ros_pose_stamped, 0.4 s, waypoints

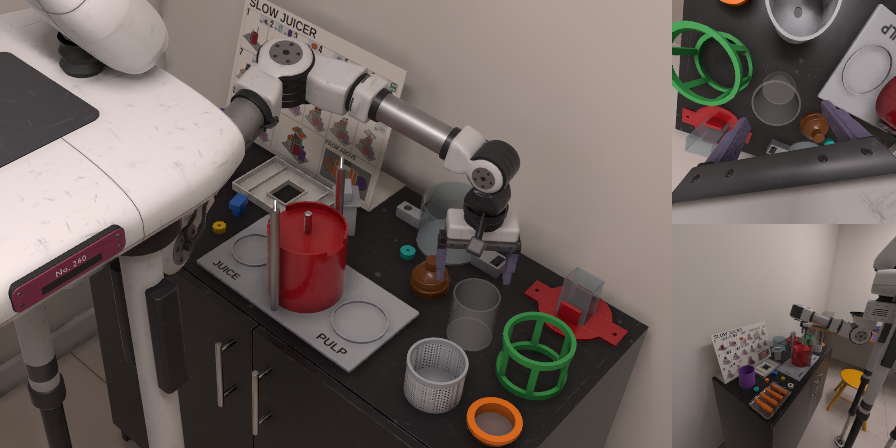R 680 -271 145, 0 -1 -100, -64 77 0, 100. Base. Camera -380 -844 1267, 58 48 -66, 67 -74 5
pose: {position: {x: 0.6802, y: -0.2706, z: 0.1448}, orientation: {x: 0.338, y: -0.941, z: 0.003, w: 0.001}}
gripper: {position: 0.1000}
base: {forward: 0.0000, left: 0.0000, turn_left: 0.000}

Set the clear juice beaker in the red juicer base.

pose: {position: {x: 0.6859, y: -0.2823, z: 0.1099}, orientation: {x: 0.338, y: -0.941, z: 0.003, w: 0.004}}
base: {forward: -0.0006, left: -0.0002, turn_left: 0.000}
